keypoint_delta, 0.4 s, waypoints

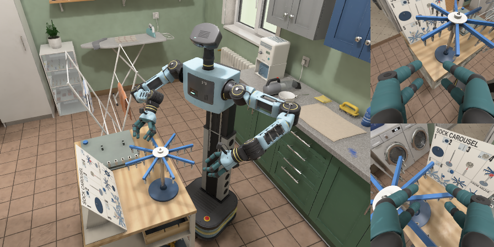R -227 829 1077, -30 63 -72, -90 7 43, 46, tips 19 -31 131, 19 31 131, -19 31 131, -19 -31 131. L 99 825 848, -74 64 19, 24 0 97, 34, tips 18 25 131, 19 -25 131, -19 -25 131, -19 25 131. Base. Camera 1155, 0 57 82, 100 1 0

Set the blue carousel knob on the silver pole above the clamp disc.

R424539549418457493449483540t500500500i500500500m500501500r500499500 L500500500501500504499500496i500500500m500500500r500500500 B500500500
